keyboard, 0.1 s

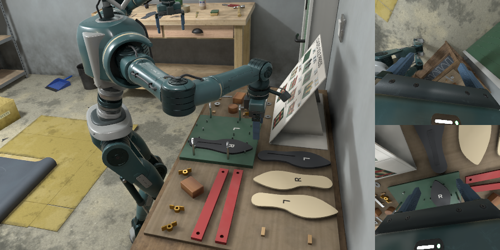R 189 602 921, 2 100 1, -29 2 -96, 89. L -117 443 1622, -1 100 0, 97 1 22, 110. Base. Camera 730, -4 53 85, 100 8 0

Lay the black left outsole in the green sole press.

R> d26 f14 s10
